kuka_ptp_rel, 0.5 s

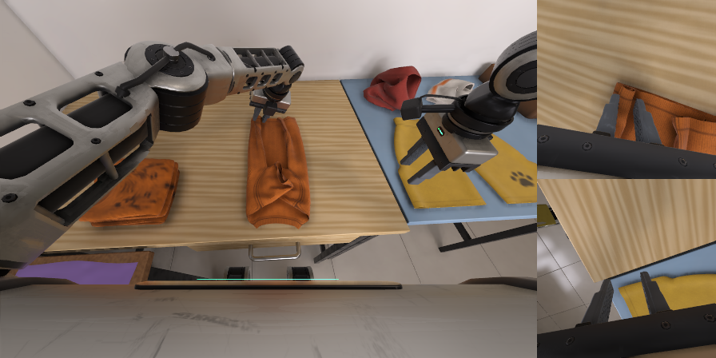R joints 105 79 -106 129 91 -87 -36, 328 -306 918, 0 0 -100, 100 -8 0, 40. L joints 85 -15 -118 29 86 -77 52, 604 29 830, 26 35 -90, 10 -94 -33, 22. Torso joints 373. Base. Head 0 58. Camera 109 0 1231, 53 0 -85, 0 -100 0

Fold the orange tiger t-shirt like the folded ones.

R: PTP_REL {A1 0.01, A2 -0.05, A3 0.00, A4 0.02, A5 0.00, A6 -0.01, A7 0.06}
L: PTP_REL {A1 2.16, A2 2.60, A3 1.42, A4 5.09, A5 0.58, A6 -0.31, A7 1.44}
L: GRIP(42.9)
